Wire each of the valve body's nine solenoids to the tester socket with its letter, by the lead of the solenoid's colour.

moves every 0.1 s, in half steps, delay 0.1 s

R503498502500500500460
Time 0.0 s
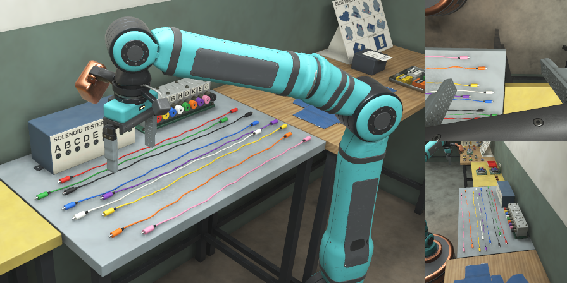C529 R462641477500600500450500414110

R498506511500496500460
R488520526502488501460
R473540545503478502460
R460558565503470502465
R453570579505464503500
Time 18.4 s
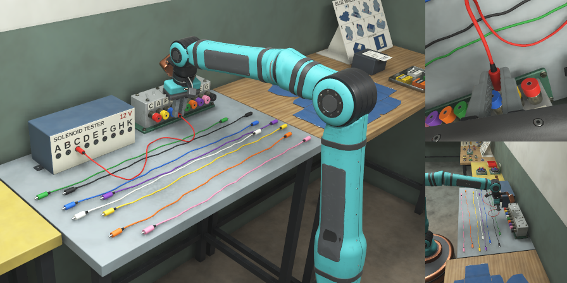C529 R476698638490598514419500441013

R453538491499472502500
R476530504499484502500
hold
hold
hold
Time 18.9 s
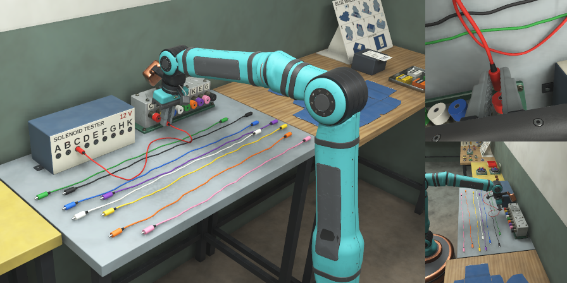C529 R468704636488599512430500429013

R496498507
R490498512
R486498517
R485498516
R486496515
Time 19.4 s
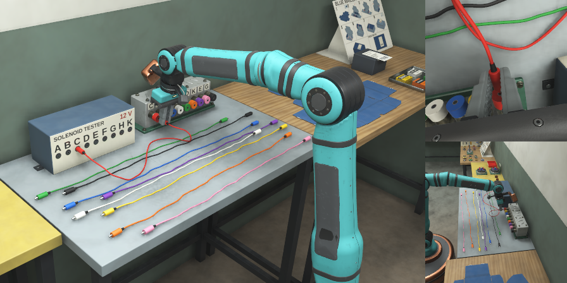C529 R467704639488599512430500429013

R487496513
R487496513
R488496511
R490496508
hold
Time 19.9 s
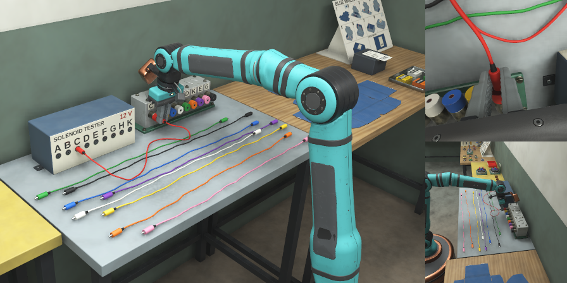C529 R465704641489599511430500429013

hold
R497496501
R502496497
R503496495
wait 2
R502496497500500500510
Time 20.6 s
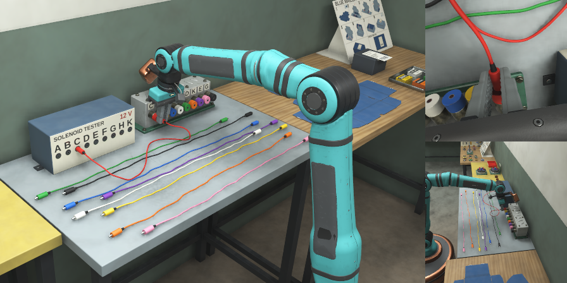C529 R465704641488599512430500429013

hold
hold
hold
R502494497
R508480495500508500500
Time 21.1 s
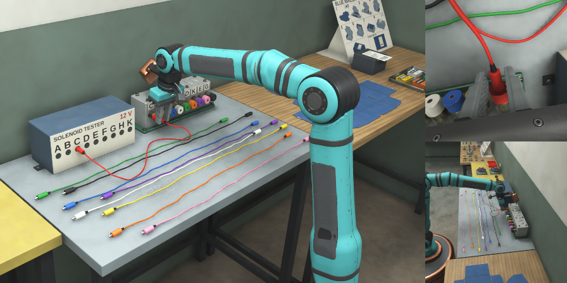C529 R465704640488599512430500429023

R516462494500516500500
R531454501502528501500
R543458511502538501500
R554468523500544500500
R557478530500546500500
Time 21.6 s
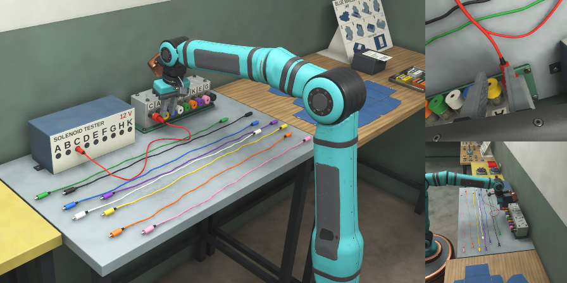C529 R471697642490598515417499445023

R559486534500546500500
R561490535501548498500
R560494536501548498500
R560496536501546498500
R559498538500546500500
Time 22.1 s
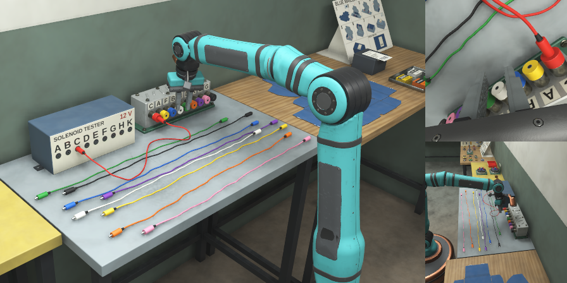C529 R482695649495598517404499473023

R560500536500546500500
R560502536500546500500
R560504536501546498500
R560508536501546498500
R558512535501548498500
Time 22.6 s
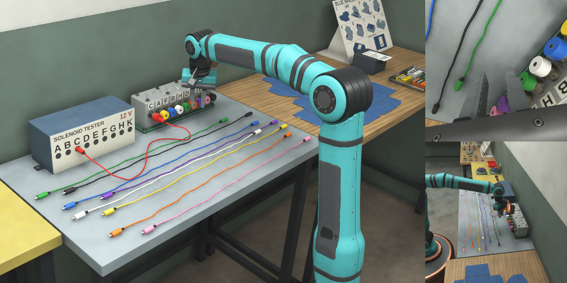C529 R495696657500599517400499507023

R557516534500548500500
R555520533500546500500
R555524533501546498500
R556526531501546498500
R554530530501546498500
